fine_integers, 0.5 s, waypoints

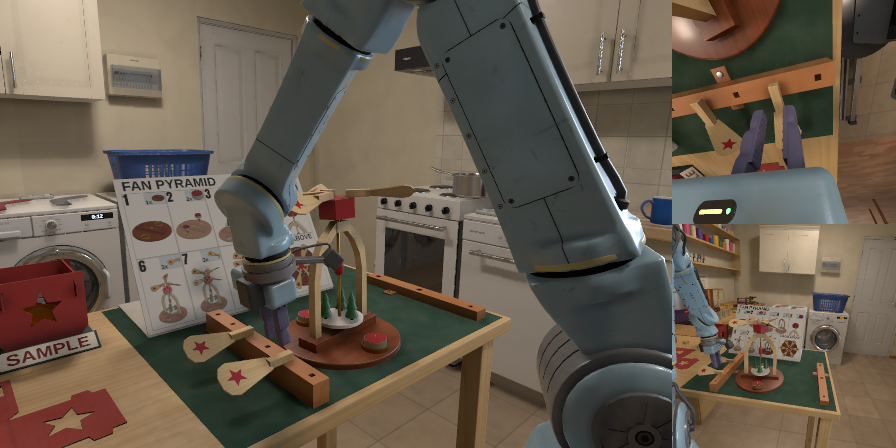R 434 90 943, 0 -17 -99, -100 1 0, 20. Camera -36 407 1208, 74 -65 -19, -66 -75 1
43404,9019,94334,21201,-21447,1858,1989

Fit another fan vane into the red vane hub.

43782,8907,90847,21312,-21363,1872,1989
